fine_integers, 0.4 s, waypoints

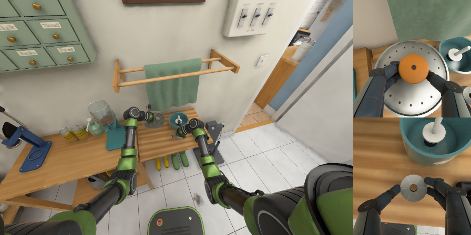R 632 -78 62, 44 15 -88, 33 -95 0, 47, tips 0 -31 145, 12 33 147, -12 34 146. L 729 106 160, 60 -10 -79, -20 -98 -3, 23, tips 0 23 144, 12 -15 146, -12 -19 145. Camera 113 -8 823, 67 -7 -73, -10 -99 0
63212,-7831,6204,-29378,-4928,-7279,4689,0,-3059,14499,1152,3267,14683,-1152,3413,14633,72882,10636,16039,29240,-3196,10010,2281,0,2335,14441,1152,-1461,14607,-1151,-1851,14508

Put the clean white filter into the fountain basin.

74178,-9077,13750,-29859,-3253,-7459,3223,0,-2001,14295,1151,1896,14396,-1151,2952,14572,72919,10638,16037,29236,-3197,10004,768,0,-465,13226,1151,544,13704,-1152,974,12989
